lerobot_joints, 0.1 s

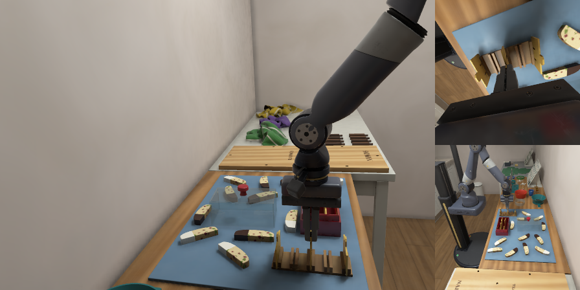R joints 5 34 106 0 40 80, 432 -33 81, 0 0 -100, 100 9 0, 2. Torso joints 505. Base. Camera 360 604 463, 37 -89 -27, -93 -36 -8
{"j1.pos": 5.1, "j2.pos": 33.7, "j3.pos": 106.0, "j4.pos": 0.0, "j5.pos": 40.0, "j6.pos": 79.5, "grip.pos": 2, "t1.pos": 505.3, "forward.pos": 0.0, "left.pos": 0.0, "turn_left.pos": 0.0}

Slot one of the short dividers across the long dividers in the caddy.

{"j1.pos": 5.1, "j2.pos": 31.0, "j3.pos": 105.4, "j4.pos": 0.0, "j5.pos": 43.3, "j6.pos": 79.6, "grip.pos": 0, "t1.pos": 505.3, "forward.pos": 0.0, "left.pos": -0.1, "turn_left.pos": 0.0}
